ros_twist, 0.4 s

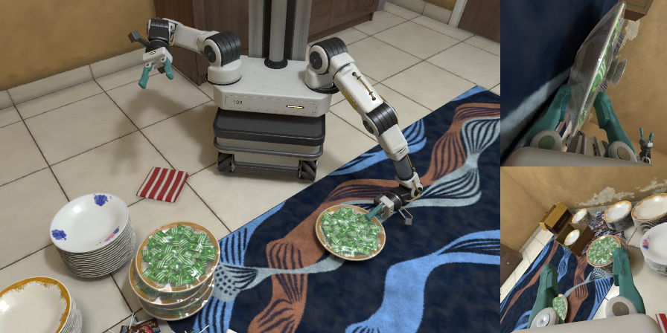R 371 -305 530, 94 19 -29, 8 -93 -37, 72. L 379 378 40, 62 -73 -28, 18 -21 96, 29. Camera 1278 75 1101, -72 -9 -69, -13 99 1

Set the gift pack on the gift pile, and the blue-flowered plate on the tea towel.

right_twist: {linear: {x: 0.001, y: 0.000, z: -0.001}, angular: {x: 0.00, y: 0.00, z: 0.00}}
right_gripper: {position: 0.072}
left_twist: {linear: {x: 0.058, y: -0.071, z: -0.002}, angular: {x: 0.00, y: 0.00, z: 0.00}}
left_gripper: {position: 0.000}
